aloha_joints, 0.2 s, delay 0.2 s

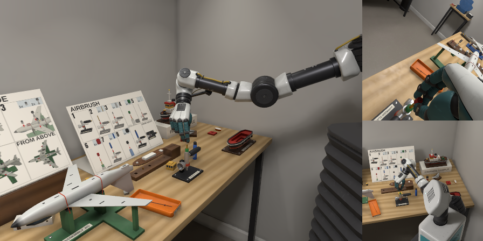R joints 57 22 45 57 -104 -76, 572 -316 159, -8 13 -99, 30 95 10, 0, tips 16 39 124, 24 58 126, 6 50 124, -10 42 56, -22 42 51. Torso joints 399. Base. Camera 641 625 538, -5 -95 -31, -100 5 0
[0.988, 0.390, 0.792, 0.991, -1.808, -1.324, 0.00, 0.016, 0.039, 0.124, 0.024, 0.058, 0.126, 0.006, 0.050, 0.124, -0.010, 0.042, 0.056, -0.022, 0.042, 0.051, 0.399, 0.000, 0.000, 0.000]

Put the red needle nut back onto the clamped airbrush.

[0.988, 0.386, 0.763, 0.982, -1.790, -1.347, 0.00, 0.018, 0.046, 0.122, 0.022, 0.049, 0.122, 0.006, 0.051, 0.125, -0.010, 0.042, 0.057, -0.022, 0.042, 0.051, 0.399, 0.000, 0.000, 0.000]
